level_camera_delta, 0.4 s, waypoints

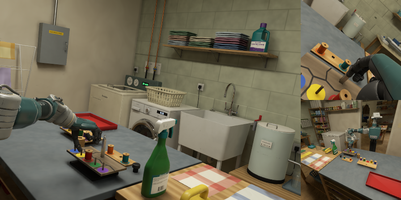R -191 346 940, 23 94 23, 67 -33 66, 52, tips 15 13 125, 24 80 126, 6 80 126, -10 40 66, -21 39 59. Base. Camera 454, 2 15 99, 99 -15 0

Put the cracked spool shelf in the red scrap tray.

R503504492501499499499t500500500i500500500m500500500r500500500l500499499 B500500500
